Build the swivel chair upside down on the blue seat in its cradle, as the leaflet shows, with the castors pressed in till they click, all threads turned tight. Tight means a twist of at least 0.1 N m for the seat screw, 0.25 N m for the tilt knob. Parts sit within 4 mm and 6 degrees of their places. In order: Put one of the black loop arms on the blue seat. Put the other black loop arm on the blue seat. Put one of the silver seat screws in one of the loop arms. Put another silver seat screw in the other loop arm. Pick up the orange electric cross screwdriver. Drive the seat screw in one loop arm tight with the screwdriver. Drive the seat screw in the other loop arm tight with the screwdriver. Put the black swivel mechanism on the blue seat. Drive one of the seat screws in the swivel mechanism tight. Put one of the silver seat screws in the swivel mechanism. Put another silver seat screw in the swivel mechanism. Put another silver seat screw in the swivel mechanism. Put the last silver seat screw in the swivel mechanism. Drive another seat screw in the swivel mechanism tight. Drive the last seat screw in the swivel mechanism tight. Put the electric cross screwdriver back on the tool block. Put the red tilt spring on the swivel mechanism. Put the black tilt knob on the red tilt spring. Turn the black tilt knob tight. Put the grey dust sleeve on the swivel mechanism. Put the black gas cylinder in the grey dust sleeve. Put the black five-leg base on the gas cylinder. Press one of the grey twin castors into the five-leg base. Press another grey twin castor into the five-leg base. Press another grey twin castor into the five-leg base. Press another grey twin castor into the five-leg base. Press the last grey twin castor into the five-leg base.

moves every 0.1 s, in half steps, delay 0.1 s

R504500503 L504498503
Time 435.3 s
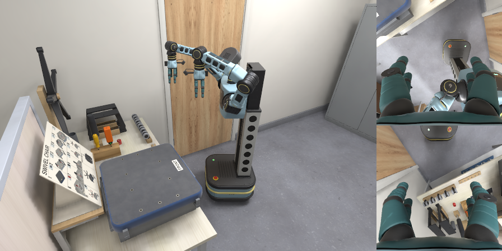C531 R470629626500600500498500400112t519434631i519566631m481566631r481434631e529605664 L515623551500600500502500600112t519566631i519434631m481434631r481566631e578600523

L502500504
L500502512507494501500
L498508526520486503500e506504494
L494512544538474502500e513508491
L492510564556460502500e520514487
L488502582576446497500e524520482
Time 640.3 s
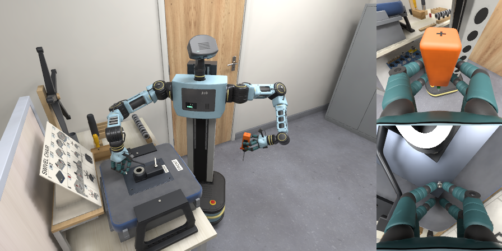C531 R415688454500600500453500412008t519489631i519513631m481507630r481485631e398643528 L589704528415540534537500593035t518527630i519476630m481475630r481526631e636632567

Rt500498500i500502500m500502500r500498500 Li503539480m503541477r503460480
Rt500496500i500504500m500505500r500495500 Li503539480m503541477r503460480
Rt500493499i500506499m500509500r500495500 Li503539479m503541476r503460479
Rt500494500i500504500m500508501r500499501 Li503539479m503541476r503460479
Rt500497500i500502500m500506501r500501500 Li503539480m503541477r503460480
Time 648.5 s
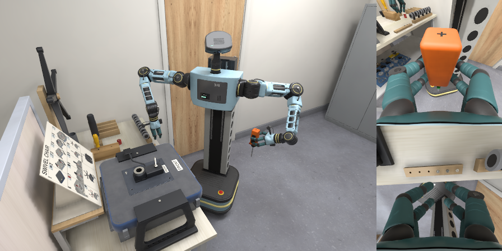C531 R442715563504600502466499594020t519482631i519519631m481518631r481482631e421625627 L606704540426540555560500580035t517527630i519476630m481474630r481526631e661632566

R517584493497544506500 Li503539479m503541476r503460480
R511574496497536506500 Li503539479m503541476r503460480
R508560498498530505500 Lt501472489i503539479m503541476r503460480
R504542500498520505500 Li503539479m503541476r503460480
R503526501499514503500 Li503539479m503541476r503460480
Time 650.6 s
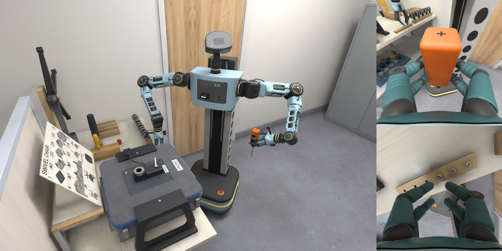C531 R445731562500600500494500600020t519482631i519519631m481518631r481482631e420636622 L606704540426540555560500580035t518527630i519476630m481475630r481526631e661632566

R489524501 Li503539479m503541476r503460480
R491526500499500503500 Li503539479m503541476r503460480
R494524501 Li503539479m503541476r503460480
R496520500 Li503539479m503541476r503460480
R497518499 Li503539479m503541476r503460480
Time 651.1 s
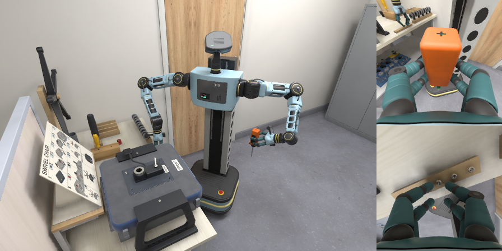C531 R443736562499600500494500600020t519482631i519519631m481518631r481482631e421639621 L606704540426540555560500580035t518527630i519476630m481475630r481526631e661632566

R498516501 Li503539479m503541476r503460480
R498514501 Li503539479m503541476r503460480
Li503539479m503541476r503460480
Ri500499500 Li503539479m503541476r503460480
Li503539479m503541476r503460480
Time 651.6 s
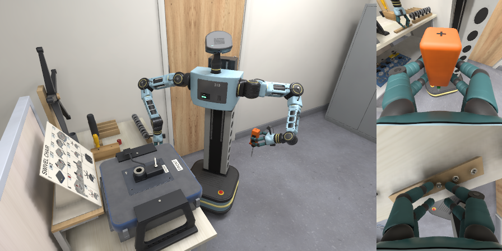C531 R443737561499600500494500600020t519482631i519519631m481518631r481482631e421640621 L606704540426540555560500580035t518527630i519476630m481475630r481526631e661632566

Li503539479m503541476r503460480
Li503539479m503541476r503460480
Li503539479m503541476r503460480
Rt500499500 Li503539479m503541476r503460480
Li503539479m503541476r503460480
Li503539479m503541476r503460480
Li503539479m503541476r503460480
Rt500500501 Li503539479m503541476r503460480
Rt500504500i500495500m500495500r500504500 Li503539479m503541476r503460480
R500504500i500496500 Li503539479m503541476r503460480
Rt500505500m500495500r500504500 Li503539479m503541476r503460480
R500502500t500504500i500495500m500495500r500504500 Li503539479m503541476r503460480
Rt500504500m500495500r500504500 Li503539479m503541476r503460480
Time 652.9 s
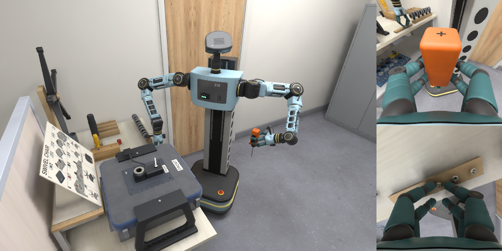C531 R443737561499600500494500600013t519486631i519516631m481512631r481486631e421640621 L606704540426540555560500580035t518527630i519476630m481475630r481526631e661632566

Rt500505500i500496500m500495500r500504500 Li503539479m503541476r503460480
Ri500495500m500495500r500504500 Li503539479m503541476r503460480
Rt500500501i500500501m500495500r500504500 Li503539479m503541476r503460480
Rt500499500r500504500 Li503539479m503541476r503460480
Rr500504500 Li503539479m503541476r503460480
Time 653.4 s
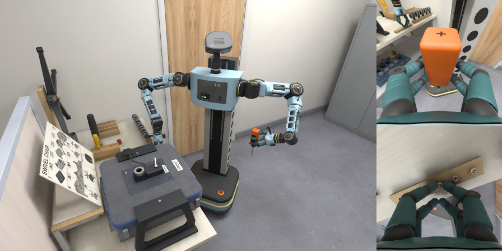C531 R443737561499600500494500600008t519489631i519513631m481506631r481492631e421640621 L606704540426540555560500580035t518527630i519476630m481475630r481526631e661632566

Rt500502499i500497499m500498499r500501499 Li503539479m503541476r503460480
Li503539479m503541476r503460480
Li503539479m503541476r503460480
Li503539479m503541476r503460480
Li503539479m503541476r503460480
R500500500 Li503539479m503541476r503460480
R500492500 Li503539479m503541476r503460480
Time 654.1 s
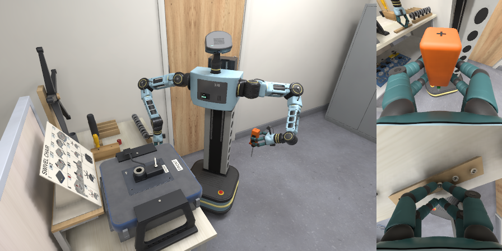C531 R443737561499600500494500600008t519489631i519513631m481505631r481491631e421640621 L606704540426540555560500580035t518527630i519476630m481475630r481526631e661632566

R500484500 Li503539479m503541476r503460480
R498476501 Li503539479m503541476r503460480
R500470500 Li503539479m503541476r503460480
R500460500499504498500 Li503539479m503541476r503460480
R501444493501510497500 Li503539479m503541476r503460480
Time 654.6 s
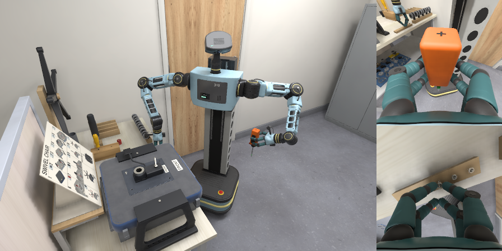C531 R443732561499600500494500600008t519489631i519513631m481505631r481491631e420637622 L606704540426540555560500580035t518527630i519476630m481475630r481526631e661632566

R502422483501516497500 Li503539479m503541476r503460480
R505404468501522497500 Li503539479m503541476r503460480
R506392453501524497500 Li503539479m503541476r503460480
R509386442501524497500 Li503539479m503541476r503460480
R510384435501524497500 Li503539479m503541476r503460480
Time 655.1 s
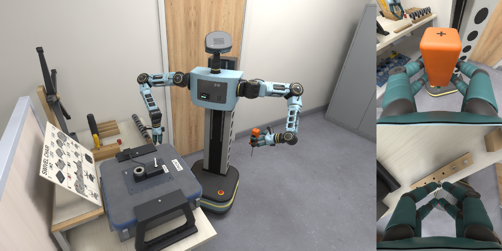C531 R444716556501600500507500600008t519489631i519513631m481505631r481491631e420632622 L606704540426540555560500580035t518527630i519476630m481475630r481526631e661632566

R511386428499522498500e492516456 Li503539479m503541476r503460480
R511388424499520498500e492524440 Li503539479m503541476r503460480
R512390423499518498500e493526429 Li503539479m503541476r503460480
R512394423501518497500e493524421 Li503539479m503541476r503460480
R512404430501516497500e497520420 Li503539479m503541476r503460480
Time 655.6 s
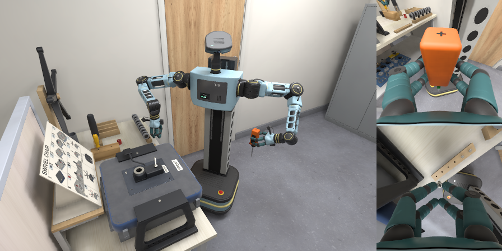C531 R446693541502600499522500598008t519489631i519513631m481505631r481491631e418636611 L606704540426540555560500580035t518527630i519476630m481475630r481526631e661632566

R509418438499514498500e502518424 Li503539479m503541476r503460480
R508438452499510498500e503514439 Li503539479m503541476r503460480
R506456465500508500500 Li503539479m503541476r503460480
R505472479 Li503539479m503541476r503460480
Li503539479m503541476r503460480
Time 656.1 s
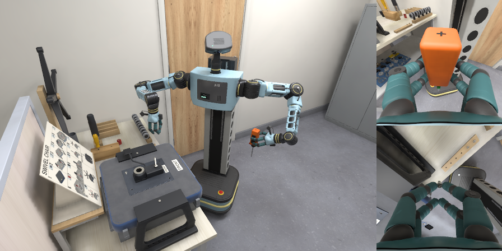C531 R448678529503600499530500595008t519489631i519513631m481505631r481491631e418639599 L606704540426540555560500580035t518527630i519476630m481475630r481526631e661632566

Li503539479m503541476r503460480
Li503539479m503541476r503460480
Li503539479m503541476r503460480
Li503539479m503541476r503460480
Li503539479m503541476r503460480
Li503539479m503541476r503460480
Li503539479m503541476r503460480
Li503539479m503541476r503460480
Li503539479m503541476r503460480
Li503539479m503541476r503460480 B504504500
Li503539479m503541476r503460480 B510511499
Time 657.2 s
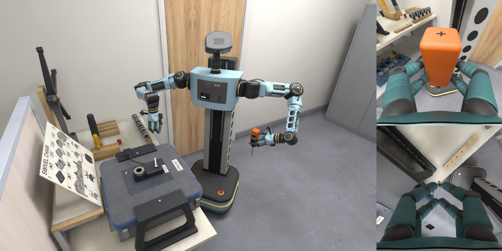C531 R448677528503600499530500595008t519489631i519513631m481505631r481491631e419639597 L606704540426540555560500580035t518527630i519476630m481475630r481526631e661632565

Li503539479m503541476r503460480 B517519499
R503500494500500500500 Li503539479m503541476r503460480 B523526499
Li503539479m503541476r503460480 B530533499
Li503539479m503541476r503460480 B535539498
Li503539479m503541476r503460480 B540544498
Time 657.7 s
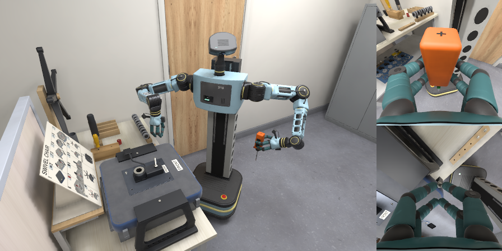C531 R456677510503600499531500595008t519489631i519513631m481505631r481491631e427639580 L614704521427540555560500580035t518527630i519476630m481475630r481526631e669632546

Li503539479m503541476r503460480 B543547498
Li503539479m503541476r503460480 B545550497
Li503539479m503541476r503460480 B546551497
Li503539479m503541476r503460480 B546551498
Li503539479m503541476r503460480 B545549498
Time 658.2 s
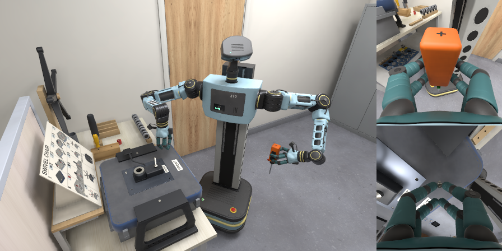C531 R469677481503600499532500595008t519489631i519513631m481505631r481491631e441639548 L626704491427540556561500579035t518527630i519476630m481475630r481526631e684632512

Li503539479m503541476r503460480 B542547498
Li503539479m503541476r503460480 B538543498
Li503539479m503541476r503460480 B534538498
Li503539479m503541476r503460480 B529532498
Li503539479m503541476r503460480 B523525499
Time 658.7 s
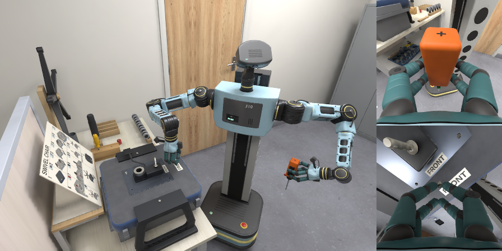C531 R482677452503600499532500595008t519489631i519513631m481505631r481491631e453639523 L639704459428540556561500579035t518527630i519476630m481475630r481526631e695632485

Li503539479m503541476r503460480 B516518499
Li503539479m503541476r503460480 B509510499
Li503539479m503541476r503460480
Li503539479m503541476r504460480
Li503539479m503541476r504460480
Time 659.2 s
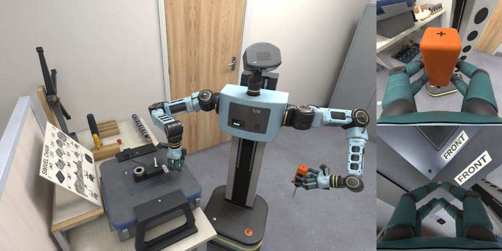C531 R484677446503600499533500594008t519489631i519513631m481505631r481491631e456639517 L642704454428540557562500579035t518527630i519476630m481475630r481526631e698632478

Li503539479m503541476r504460480
Li503539479m503541476r504460480
Li503539479m503541476r504460480
Li503539479m503541476r504460480
Li503539479m503541476r504460480
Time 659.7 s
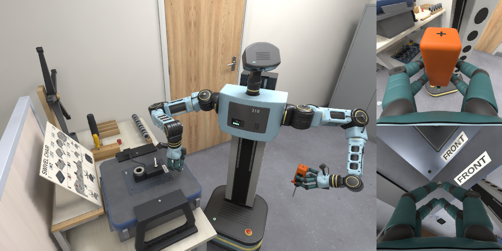C531 R484677446503600499533500595008t519489631i519513631m481505631r481491631e456639516 L642704453428540557562500579035t518527630i519476630m481475630r481526631e698632478

Li503539479m503541476r504460480
Li503539479m503541476r504460480
Li503539479m503541476r504460480
Li503539479m503541476r504460480
Li503539479m503541476r504460480
R492500498500502500500 Li503539479m503541476r504460480
R475500488500508500500 Li503539479m503541476r504460480
R453500476499514498500 Li503539479m503541476r504460480
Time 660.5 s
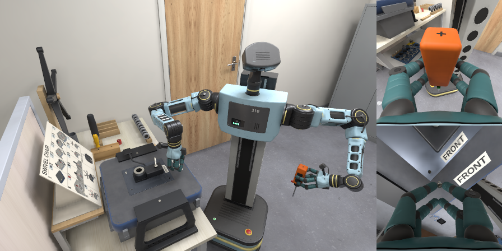C531 R483677446503600499533500594008t519489631i519513631m481505631r481491631e456639516 L642704453428540557562500579035t518527630i519476630m481475630r481526631e698632478

R429500461499520498500 Li503539479m503541476r504460480
R410502451499526498500 Li503539479m503541476r504460480
R397502445498530501500 Li503539479m503541476r504460480
R388502441499532503500 Li503539479m503541476r504460480
R385502440499532503500 Li503539479m503541476r504460480
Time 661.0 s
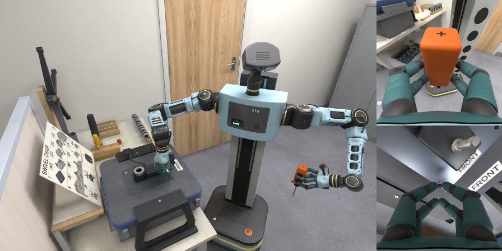C531 R467678436504600499548499588008t519489631i519513631m481505631r481491631e457639510 L642704453428540557562500579035t518527630i519476630m481475630r481526631e698632478

R385502440499532503500 Li503539479m503541476r504460480
R386504442500530504500 Li503539479m503541476r504460480
R393508447501530506500 Li503539479m503541476r504460480
R409514454501528506500 Li503539479m503541476r504460480
R430518468501524506500 Li503539479m503541476r504460480
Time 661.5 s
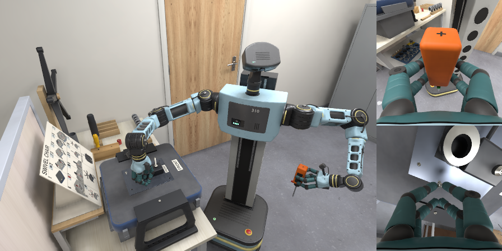C531 R444679424503600500566498575008t519489631i519513631m481505631r481491631e460638496 L642704453428540557562500579035t518527630i519476630m481475630r481526631e698632478

R454520479499520507500 Li503539479m503541476r504460480
R476516490499514507500 Li503539479m503541476r504460480
R489510497 Li503539479m503541476r504460480
Li503539479m503541476r504460480
Li503539479m503541476r504460480
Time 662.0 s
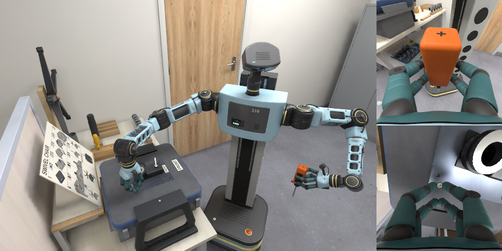C531 R436682420500600500574500567008t519489631i519513631m481505631r481491631e462637492 L642704453428540557562500579035t518527630i519476630m481475630r481526631e698632478

Li503539479m503541476r504460480
Li504539479m503541476r504460480
Li504539479m503541476r504460480
Li504539479m503541476r504460480
Li504539479m503541476r504460480
Li504539479m503541476r504460480
Li504539479m503541476r504460480
Li504539479m503541476r504460480
Li504539479m503541476r504460480
Li504539479m503541476r504460480
Li504539479m503541476r504460480
Li504539479m503541476r504460480
Li504539479m503541476r504460480
R497502504 Li504539479m503541476r504460480
R495506507 Li504539479m503541476r504460480
R491510509 Li504539479m503541476r504460480
R492510511 Li504539479m503541476r504460480
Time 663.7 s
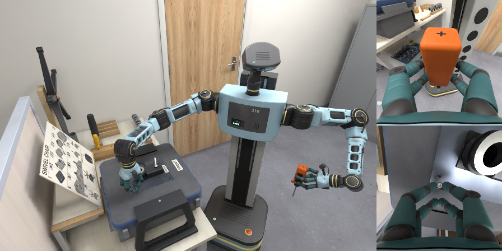C531 R436683421500600500574500567008t519489631i519513631m481505631r481491631e462638492 L642704453428540557562500579035t518527630i519476630m481475630r481526631e698632478

R495510507 Li504539479m503541476r504460480
R497510506 Li504539479m503541476r504460480
R499508503 Li504539479m503541476r504460480
R499508503 Li504539479m503541476r504460480
R499506503 Li504539479m503541476r504460480
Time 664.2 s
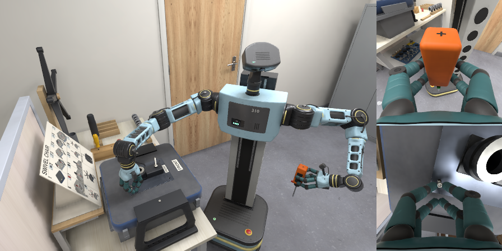C531 R435685422500600500574500567008t519489631i519513631m481505631r481491631e461638493 L642704453428540557562500579035t518527630i519476630m481475630r481526631e698632478

R499508503 Li504539479m503541476r504460480
R501508502 Li504539479m503541476r504460480
R501508502 Li504539479m503541476r504460480
R501508502 Li504539479m503541476r504460480
R501508502 Li504539479m503541476r504460480
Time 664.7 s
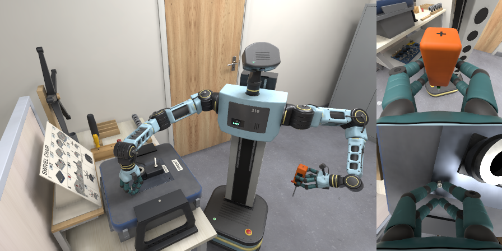C531 R435687422500600500574500567008t519489631i519513631m481505631r481491631e462639493 L642704453428540557562500579035t518527630i519476630m481475630r481526631e698632478

Li504539479m503541476r504460480
Li504539479m503541476r504460480
R499500503 Li504539479m503541476r504460480
Li504539479m503541476r504460480
Li504539479m503541476r504460480
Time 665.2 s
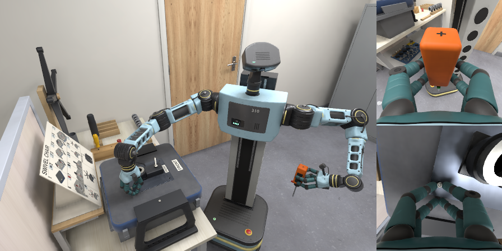C531 R435688422500600500574500567008t519489631i519513631m481505631r481491631e462639493 L642704453428540557562500579035t518527630i519476630m481475630r481526631e698632478

Li504539479m503541476r504460480
Li504539479m503541476r504460480
Li504539479m503541476r504460480
Li504539479m503541476r504460480
Li504539479m503541476r504460480
Li504539479m503541476r504460480
Li504539479m503541476r504460480
Rt500501500i500498500m500499500r500501500 Li504539479m504541476r504460480
Rt500501500i500499500m500499500r500501500 Li504539479m504541476r504460480
Rt500498500i500502500m500502500r500498500 Li504539479m504541476r504460480
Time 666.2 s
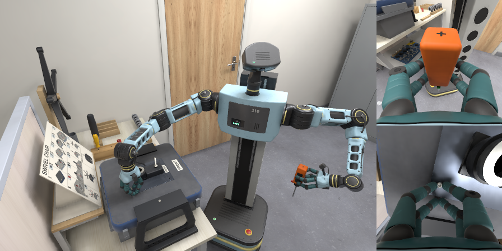C531 R435688422500600500574500567008t519489631i519513631m481506631r481491631e462639493 L642704453428540557562500579035t518527630i519476630m481475630r481526631e698632478

Rt500496500i500504500m500504500r500496500 Li504539479m504541476r504460480
Rt500492500i500508500m500512500r500492500 Li504539479m504541476r504460480
Rt500494500 Li504539479m504541476r504460480
Rt500497500i500504500r500495500 Li504539479m504541476r504460480
Rr500497500 Li504539479m504541476r504460480
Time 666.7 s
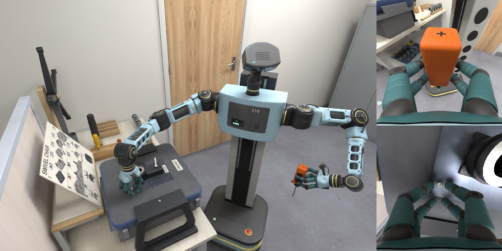C531 R435688422500600500574500567022t519482631i519520632m481515631r481484631e462639493 L642704453428540557562500579035t518527630i519476630m481475630r481526631e698632478

Li504539479m504541476r504460480
Li504539479m504541476r504460480
Li504539479m504541476r504460480
Li504539479m504541476r504460480
Li504539479m504541476r504460480
Li504539479m504541476r504460480
R501498502 Li504539479m504541476r504460480
R501486502 Li504539479m504541476r504460480
R499470503i500499500 Li504539479m504541476r504460480
R500450509498498496500i500498500 Li504539479m504541476r504460480
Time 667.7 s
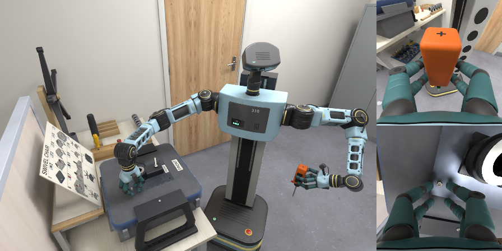C531 R435686422500600500574500567022t519482631i519520632m481518631r481482631e461639493 L642704453428540557562500579035t518527630i519476630m481475630r481526631e698632478

R499436519495496496500 Li504539479m504541476r504460480
R498424547494492494500 Li504539479m504541476r504460480
R497422577493490492500 Li504539479m504541476r504460480
R497430607492488490500 Li504539479m504541476r504460480
R497446627493488492500 Li504539479m504541476r504460480
